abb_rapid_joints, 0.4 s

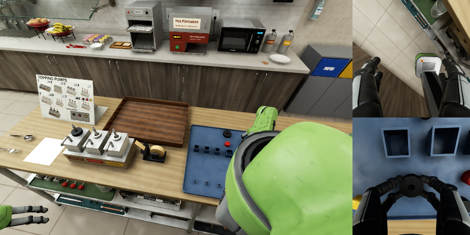R joints 68 39 21 23 150 99 36, 290 -725 20, 0 0 -100, 71 71 0, 34, tips 19 -25 146, 18 25 146, -18 26 146, -18 -25 146. L joints 17 -17 82 52 70 -159 143, 469 317 190, 0 0 -100, 0 -100 0, 126, tips 18 74 147, 18 -74 147, -18 -74 147, -18 74 147. Torso joints 828. Base. Head -35 45. Camera 100 -49 797, 58 -40 -71, -57 -82 0
T_ROB_R: MoveAbsJ [68.4,38.5,21.2,22.6,149.7,99.1,36.3], vmax, fine, tool0;
T_ROB_R: g_MoveTo 33.6;
T_ROB_R: Set_thumb [19.0,-24.5,146.2];
T_ROB_R: Set_index [18.4,25.1,146.0];
T_ROB_R: Set_middle [-18.4,25.6,145.8];
T_ROB_R: Set_ring [-18.4,-24.7,145.7];
T_ROB_L: MoveAbsJ [17.3,-17.4,82.4,51.9,69.9,-159.4,142.6], vmax, fine, tool0;
T_ROB_L: g_MoveTo 126.1;
T_ROB_L: Set_thumb [18.4,74.0,146.6];
T_ROB_L: Set_index [18.4,-74.1,146.5];
T_ROB_L: Set_middle [-18.4,-74.1,146.5];
T_ROB_L: Set_ring [-18.4,74.1,146.5];
Set_torso [827.9];
Set_base [0.0,0.0,0.0];
Set_head [-35.0,45.0];

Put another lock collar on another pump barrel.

T_ROB_R: MoveAbsJ [68.4,34.0,30.9,24.4,145.3,108.4,32.0], vmax, fine, tool0;
T_ROB_R: g_MoveTo 19.0;
T_ROB_R: Set_thumb [18.4,-0.6,136.8];
T_ROB_R: Set_index [18.4,-8.6,131.4];
T_ROB_R: Set_middle [-18.4,-7.0,131.5];
T_ROB_R: Set_ring [-18.4,7.2,132.2];
Set_base [-0.1,-0.1,0.0];
